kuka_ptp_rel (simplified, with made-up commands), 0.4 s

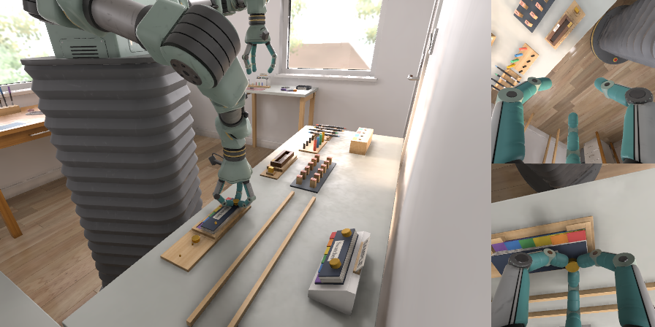R joints 76 26 -130 105 -136 61 -127, 373 -144 28, -1 0 -100, 90 44 -1, 16, tips 0 -17 132, 13 8 132, -13 8 132. L joints 105 59 -101 123 -116 106 -99, 405 282 354, 0 0 -100, -62 -78 0, 75, tips 0 46 146, 39 -23 146, -39 -23 146. Torso joints 486. Base. Camera 485 -775 460, -12 90 -43, 99 12 -3

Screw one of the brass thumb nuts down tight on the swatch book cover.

R: PTP_REL {A1 -7.84, A2 4.45, A3 12.12, A4 0.03, A5 -5.47, A6 9.69, A7 37.36}
R: GRIP(0.2)
R: SET_thumb({thumb_x 0.0, thumb_y 1.4, thumb_z -1.0})
R: SET_index({index_x -1.8, index_y -1.2, index_z -1.8})
R: SET_middle({middle_x 2.1, middle_y -2.6, middle_z -1.1})
L: PTP_REL {A1 0.00, A2 -0.05, A3 0.00, A4 0.00, A5 0.00, A6 0.01, A7 0.05}
L: GRIP(74.6)
